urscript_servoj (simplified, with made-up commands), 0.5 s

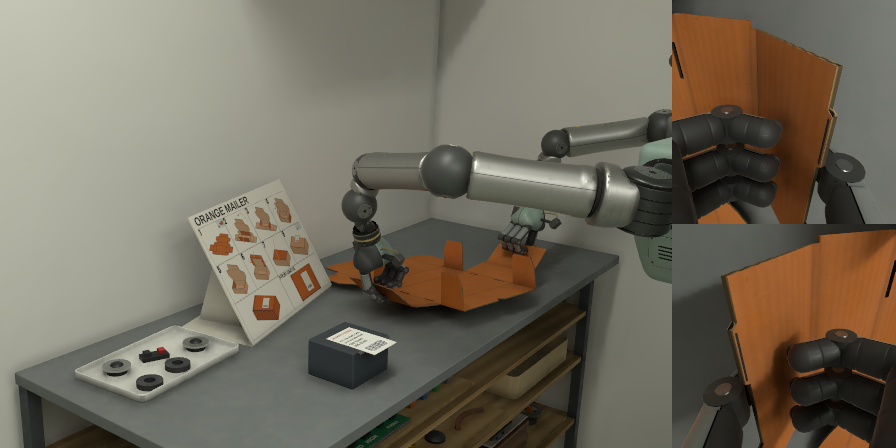R joints 98 44 -104 99 -63 12 65, 560 -155 64, 5 32 -95, 13 94 32, 0, tips 0 0 145, 23 12 109, 0 11 109, -23 11 108. L joints 101 43 -114 69 -71 31 21, 617 309 65, -5 -31 -95, 12 94 -32, 0, tips 0 0 145, 23 -11 109, 0 -11 108, -23 -11 109. Torso joints 660. Base. Camera -544 1649 721, 67 -69 -27, -71 -70 2
right: servoj([1.7042, 0.7626, -1.8101, 1.7321, -1.1081, 0.2093, 1.1430])
right: rq_move(255)
right: set_thumb([0.000, 0.000, 0.145])
right: set_index([0.023, 0.012, 0.109])
right: set_middle([0.000, 0.011, 0.109])
right: set_ring([-0.023, 0.011, 0.108])
left: servoj([1.7627, 0.7468, -1.9856, 1.2051, -1.2377, 0.5362, 0.3710])
left: rq_move(255)
left: set_thumb([0.000, 0.000, 0.145])
left: set_index([0.023, -0.011, 0.109])
left: set_middle([0.000, -0.011, 0.108])
left: set_ring([-0.023, -0.011, 0.109])
set_torso([0.660])
set_base([0.000, 0.000, 0.0000])

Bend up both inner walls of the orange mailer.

right: servoj([1.6350, 0.6619, -1.7575, 1.6902, -1.0268, 0.1881, 1.2054])
right: set_thumb([0.000, 0.001, 0.145])
right: set_index([0.023, 0.012, 0.108])
right: set_middle([0.000, 0.012, 0.109])
left: servoj([1.7168, 0.7334, -1.9172, 1.3168, -1.1575, 0.5308, 0.5244])
left: set_thumb([0.000, 0.000, 0.144])
left: set_index([0.023, -0.012, 0.109])
left: set_ring([-0.023, -0.012, 0.109])
set_torso([0.655])
